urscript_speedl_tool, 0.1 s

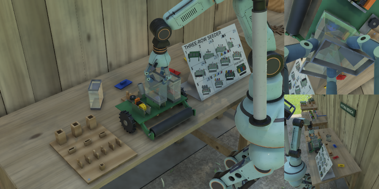R 46 831 1400, -3 99 14, -64 -12 76, 50, tips 0 -30 145, 30 17 146, -29 17 146. Base. Camera 1054, -2 55 84, 100 4 0

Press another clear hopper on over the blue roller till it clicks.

speedl(in_tool([0.006, -0.011, 0.080, 0.00, 0.00, 0.00]), a=5)
rq_move(192)
set_thumb([0.000, 0.000, 0.000])
set_index([0.000, 0.000, 0.000])
set_middle([0.000, 0.000, 0.000])
set_base([0.000, 0.000, 0.00])
